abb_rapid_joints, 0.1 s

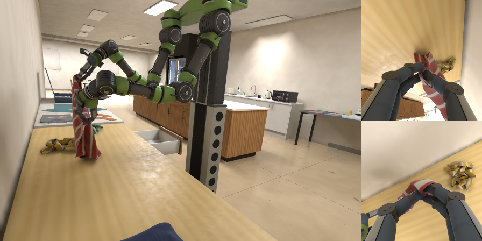R joints -6 17 118 28 -81 115, 652 -130 1276, 59 -8 -80, -34 -93 -16, 0, tips 0 -5 143, 12 8 146, -12 7 146. L joints -1 22 79 49 -64 150, 656 73 1093, -2 -49 -87, 84 -48 25, 0, tips 0 5 145, 12 -4 146, -12 -4 147. Torso joints 837. Base. Camera 784 1032 1309, -54 -81 -21, -84 54 7
T_ROB_R: MoveAbsJ [-5.9,16.8,118.0,28.0,-81.0,115.0], vmax, fine, tool0;
T_ROB_R: g_MoveTo 0.0;
T_ROB_R: Set_thumb [0.0,-5.2,143.3];
T_ROB_R: Set_index [11.5,7.8,146.0];
T_ROB_R: Set_middle [-11.5,7.2,146.2];
T_ROB_L: MoveAbsJ [-0.6,21.6,79.2,48.6,-64.3,150.4], vmax, fine, tool0;
T_ROB_L: g_MoveTo 0.0;
T_ROB_L: Set_thumb [0.0,4.7,145.1];
T_ROB_L: Set_index [11.5,-4.0,146.1];
T_ROB_L: Set_middle [-11.5,-3.6,147.2];
Set_torso [836.9];
Set_base [0.0,0.0,0.0];

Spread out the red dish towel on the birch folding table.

T_ROB_R: MoveAbsJ [-3.9,19.4,113.5,32.7,-79.1,112.9], vmax, fine, tool0;
T_ROB_R: Set_thumb [0.0,2.2,139.8];
T_ROB_R: Set_index [11.5,-0.3,142.6];
T_ROB_R: Set_middle [-11.5,-0.5,142.7];
T_ROB_L: MoveAbsJ [1.0,23.1,85.0,44.7,-66.5,148.3], vmax, fine, tool0;
T_ROB_L: g_MoveTo 0.6;
T_ROB_L: Set_thumb [0.0,-23.3,126.8];
T_ROB_L: Set_index [11.5,17.4,134.4];
T_ROB_L: Set_middle [-11.5,19.2,134.1];
Set_base [-0.1,-0.1,0.0];
